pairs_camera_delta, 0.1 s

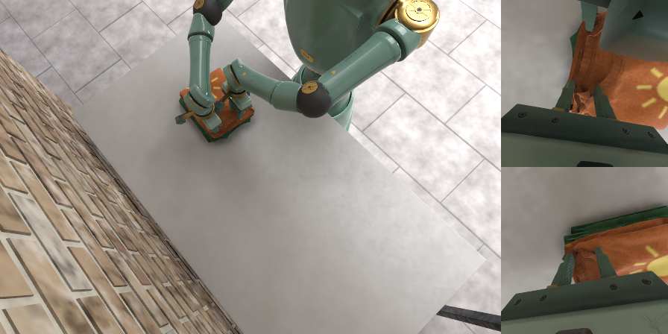R -139 -150 1211, 6 25 97, -60 -77 24, 40. L -51 -201 1223, -5 39 92, -59 -75 29, 35. Base. Camera 1979, -6 -30 -95

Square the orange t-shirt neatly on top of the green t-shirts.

R: position x=-1 y=+0 z=+0 grip=-5 | L: position x=+1 y=+0 z=-1 grip=-6 | base forward=+0 left=+0 turn_left=+0.0
